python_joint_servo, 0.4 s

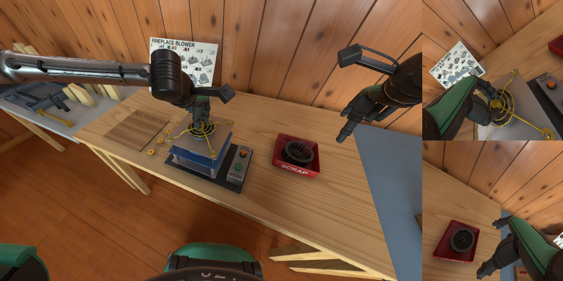R joints 110 82 -89 132 -116 95 -99, 438 -323 228, 0 0 -100, 82 -57 0, 96, tips 15 -12 123, 23 106 124, 6 106 126, -10 40 66, -22 39 60. L joints 118 45 -106 124 63 -68 75, 479 64 183, 3 1 -100, -98 21 -3, 21, tips 14 -28 124, 24 -64 125, 6 -65 125, -10 -43 56, -22 -42 51. Torso joints 234. Base. Head 4 41. Camera 142 6 482, 66 5 -75, 7 -100 -1
right.servo_j([1.922, 1.434, -1.545, 2.303, -2.033, 1.650, -1.730])
right.gripper.move(0.096)
right.move_thumb(0.015, -0.012, 0.123)
right.move_index(0.023, 0.106, 0.124)
right.move_middle(0.006, 0.106, 0.126)
right.move_ring(-0.010, 0.040, 0.066)
right.move_little(-0.022, 0.039, 0.060)
left.servo_j([2.054, 0.779, -1.848, 2.156, 1.095, -1.183, 1.301])
left.gripper.move(0.021)
left.move_thumb(0.014, -0.028, 0.124)
left.move_index(0.024, -0.064, 0.125)
left.move_middle(0.006, -0.065, 0.125)
left.move_ring(-0.010, -0.043, 0.056)
left.move_little(-0.022, -0.042, 0.051)
torso.move(0.234)
base.move(0.000, 0.000, 0.000)
head.move(0.070, 0.717)

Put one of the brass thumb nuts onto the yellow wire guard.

right.servo_j([1.922, 1.432, -1.546, 2.302, -2.033, 1.651, -1.730])
right.move_middle(0.006, 0.107, 0.125)
right.move_little(-0.021, 0.039, 0.060)
left.servo_j([2.087, 0.833, -1.795, 2.109, 1.218, -1.144, 1.092])
left.gripper.move(0.030)
left.move_thumb(0.015, -0.024, 0.125)
left.move_index(0.024, -0.068, 0.126)
left.move_middle(0.006, -0.069, 0.125)
left.move_ring(-0.010, -0.041, 0.061)
left.move_little(-0.021, -0.039, 0.058)
